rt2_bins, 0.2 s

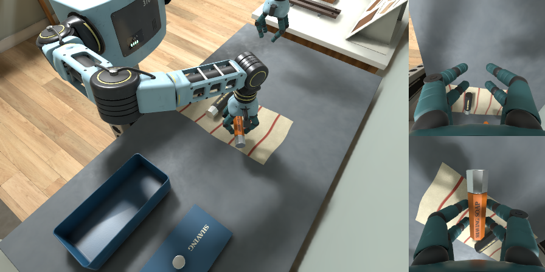R 516 -61 93, 1 -1 -100, -85 -53 -1, 24, tips 19 -19 131, 19 21 131, -19 21 131, -19 -20 131. L 440 319 171, 0 0 -100, 100 0 0, 30, tips 19 23 131, 19 -23 131, -19 -22 131, -19 24 131. Base. Camera 656 -511 718, -28 48 -83, 86 52 1

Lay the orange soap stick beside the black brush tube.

0 108 162 127 129 129 86 234 128 128 128 128 128 128 128 128 128 128 128 128 128 128 128 128 128 128 184 128 128 128 128 128 128 128 128 128 128 128 128 128 128 128
